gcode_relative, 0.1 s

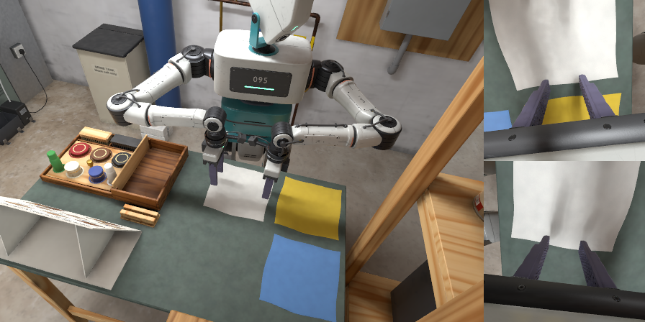R 336 -116 48, 0 3 -100, 98 -18 0, 54. L 370 70 48, -1 -3 -100, -98 18 0, 54. Base. Camera 1053 -19 898, -69 -1 -73, -9 99 7

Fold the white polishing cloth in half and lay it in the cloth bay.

T1 G91 G1 X-1.0 Y-0.2 Z-4.9
T2 G91 G1 X0.1 Y0.1 Z-5.3
